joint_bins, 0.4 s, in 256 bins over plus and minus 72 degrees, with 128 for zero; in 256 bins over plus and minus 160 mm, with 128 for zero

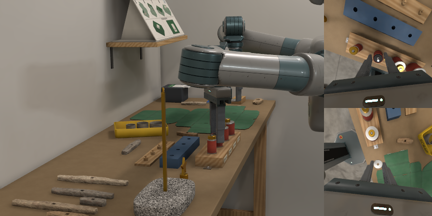R joints 99 27 -75 130 108 -99 -143, 406 -77 943, 0 0 -100, 93 -37 0, 33. L joints 102 49 -94 139 -81 88 -58, 405 204 863, 0 0 -100, 52 -85 -1, 45. Torso joints 557. Base. Camera 47 1859 1290, 31 -93 -19, -95 -31 -2

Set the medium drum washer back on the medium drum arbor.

128 128 128 128 128 128 128 0 131 128 130 127 133 129 127 91 128 128 128 128
